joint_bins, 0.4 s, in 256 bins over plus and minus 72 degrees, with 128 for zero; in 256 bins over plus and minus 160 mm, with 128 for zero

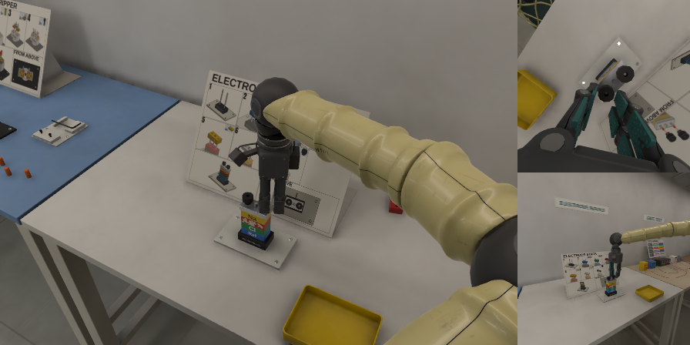R joints 115 29 69 98 111 79 -57, 747 -34 144, 0 0 -100, 86 51 0, 30. Torso joints 580. Base. Camera 200 -351 744, 65 41 -64, 54 -84 1

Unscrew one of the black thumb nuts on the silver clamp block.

135 127 120 131 133 122 206 69 127 128 128 128
